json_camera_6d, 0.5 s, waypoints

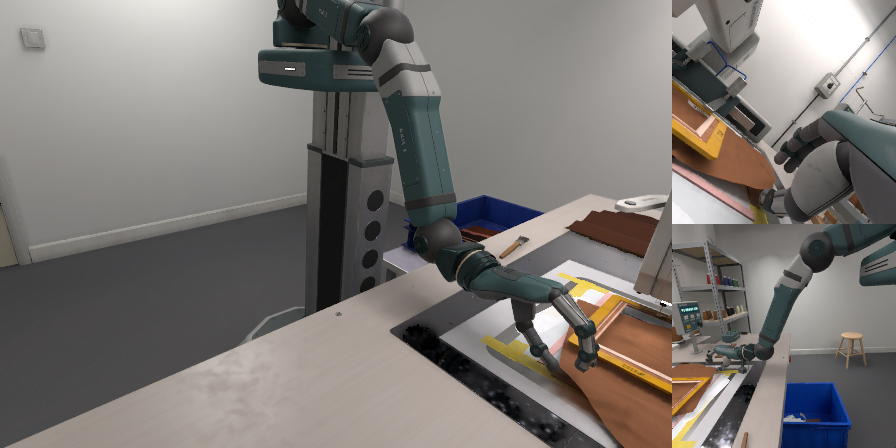R 288 169 481, 31 91 -28, 39 -39 -83, 32, tips 15 25 124, 21 72 126, 4 72 125. Camera 1142, 5 -92 -38
{"arm": {"position": [0.288, 0.169, 0.481], "rotation": [0.866, -0.153, 0.477, 0.390, -0.390, -0.834], "gripper": 0.032, "thumb": [0.015, 0.025, 0.124], "index": [0.021, 0.072, 0.126], "middle": [0.004, 0.072, 0.125]}}

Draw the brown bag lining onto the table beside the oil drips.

{"arm": {"position": [0.291, 0.171, 0.474], "rotation": [0.866, -0.153, 0.476, 0.386, -0.400, -0.831], "gripper": 0.034, "thumb": [0.015, 0.022, 0.124], "index": [0.021, 0.072, 0.125], "middle": [0.004, 0.072, 0.125]}}
